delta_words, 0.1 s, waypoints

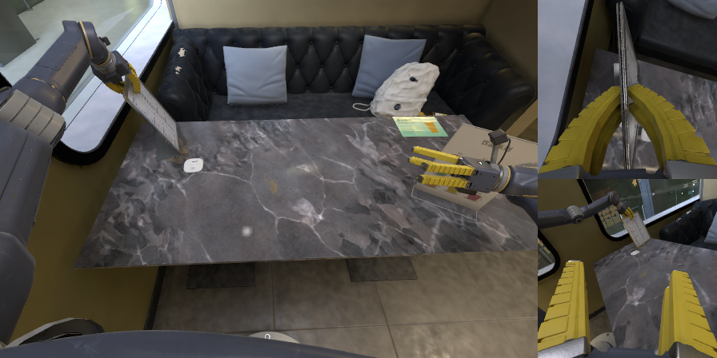R 361 436 411, -93 7 36, 36 43 83, 110. L -493 472 808, 2 88 47, 91 -21 35, 0. Camera 729, 0 77 63, 100 0 0

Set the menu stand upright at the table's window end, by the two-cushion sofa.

R right 0 L up 1 tipaway 0 close 1
